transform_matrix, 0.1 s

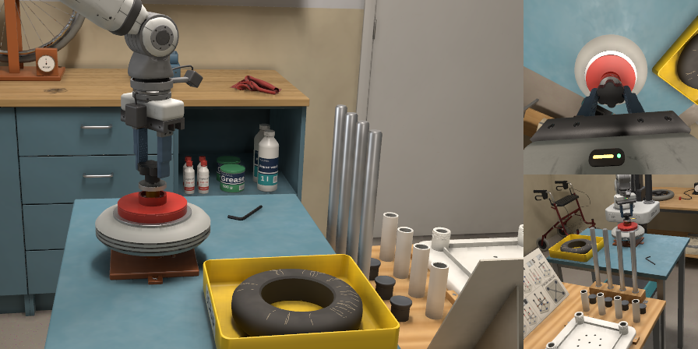R 547 236 175, 0 0 -100, 62 -78 0, 46. Base. Camera 511 -932 534, 18 94 -30, 98 -18 4
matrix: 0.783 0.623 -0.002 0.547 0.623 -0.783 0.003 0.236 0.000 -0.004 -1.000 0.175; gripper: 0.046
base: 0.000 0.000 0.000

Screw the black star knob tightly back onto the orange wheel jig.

matrix: 0.782 0.623 -0.001 0.547 0.623 -0.782 0.003 0.236 0.001 -0.003 -1.000 0.176; gripper: 0.058
